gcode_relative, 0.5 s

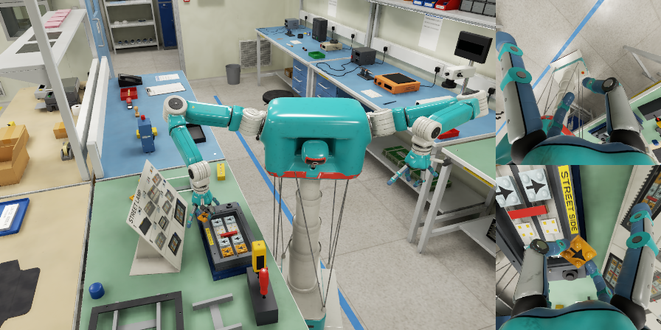R 314 -445 124, 1 -1 -100, -52 -86 0, 37, tips 0 -26 123, 87 0 115, 0 24 123, -86 0 116. L 299 339 312, -1 0 -100, 94 34 -1, 22, tips 0 18 123, 95 0 110, 0 -18 124, -96 0 108. Base. Camera 1431 -136 1071, -84 -9 -53, -9 100 -3

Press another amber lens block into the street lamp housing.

T1 G91 G1 X0.8 Y-0.8 Z-0.6 A0.0 B0.0 C0.0 S21.8
T2 G91 G1 X1.9 Y0.1 Z-0.8 A0.0 B0.0 C0.0 S22.4
M100 (base) -27.0 0.2 2.3
